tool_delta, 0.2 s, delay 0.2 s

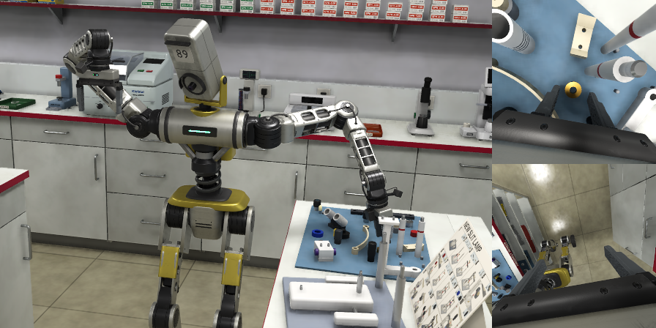R -434 363 1803, 0 100 0, -99 0 17, 110. L 498 782 1873, 25 97 6, 22 0 -98, 53. Base. Camera 846, 1 28 96, 100 -4 0

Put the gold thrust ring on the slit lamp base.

R500500500 L500500503500500500500 B500500500
